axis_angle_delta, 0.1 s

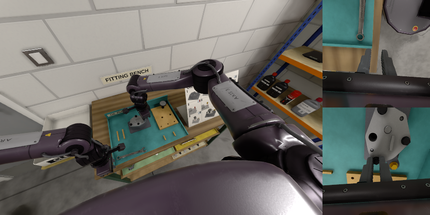R 511 -20 888, 0 0 -100, 96 28 0, 11. L 292 180 897, 0 0 -100, -100 -9 0, 20. Base. Camera 128 -20 1488, 58 -18 -79, -29 -96 0

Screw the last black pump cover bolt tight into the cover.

right position: 0.0 0.0 -0.1; rotation: 0.00 0.01 -1.00 26.0; gripper: 0.0
left position: 0.0 0.0 0.0; rotation: 0.98 -0.01 0.21 0.1
base: 0.0 0.0 0.0
